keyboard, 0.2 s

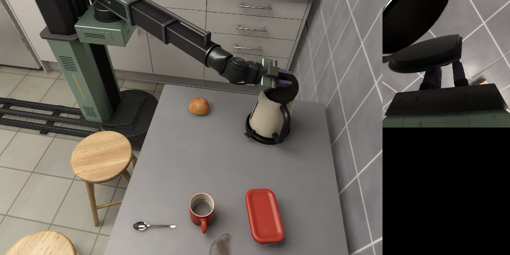R 315 612 693, 96 27 6, 9 -51 86, 23. Camera 896, -1 78 62, 100 1 0

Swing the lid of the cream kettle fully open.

> r5 s10 i8 e1 l1 x6
